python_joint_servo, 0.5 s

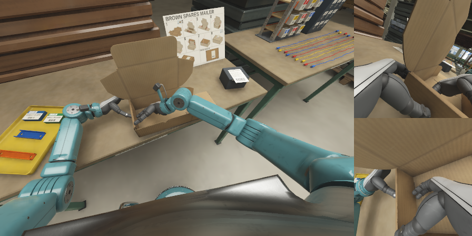R joints 49 16 -56 93 61 -55 93, 470 103 875, -33 90 -28, 74 7 -66, 88, tips 14 -5 124, 21 99 125, 4 97 126. L joints 34 19 -8 73 92 -71 -3, 542 125 872, -30 -88 -37, -94 34 -6, 77, tips 15 -1 125, 21 -94 125, 4 -94 125. Torso joints 268. Base. Head -10 56. Camera 153 -14 1311, 55 -10 -83, -18 -98 0
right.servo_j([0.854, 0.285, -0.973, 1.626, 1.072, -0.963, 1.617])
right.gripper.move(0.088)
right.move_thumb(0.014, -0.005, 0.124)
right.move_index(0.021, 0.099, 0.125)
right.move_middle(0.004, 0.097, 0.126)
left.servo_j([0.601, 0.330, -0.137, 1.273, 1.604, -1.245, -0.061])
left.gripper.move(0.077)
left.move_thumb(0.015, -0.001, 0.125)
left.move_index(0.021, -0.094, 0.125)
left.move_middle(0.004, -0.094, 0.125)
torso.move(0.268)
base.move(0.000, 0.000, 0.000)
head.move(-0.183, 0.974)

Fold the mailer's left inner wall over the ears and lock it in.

right.servo_j([0.843, 0.276, -0.991, 1.619, 1.037, -0.965, 1.633])
right.gripper.move(0.076)
right.move_thumb(0.009, 0.005, 0.125)
right.move_index(0.023, 0.094, 0.126)
right.move_middle(0.000, 0.104, 0.124)
left.servo_j([0.608, 0.345, -0.122, 1.250, 1.621, -1.260, -0.078])
left.gripper.move(0.073)
left.move_thumb(0.017, -0.006, 0.125)
left.move_index(0.021, -0.094, 0.126)
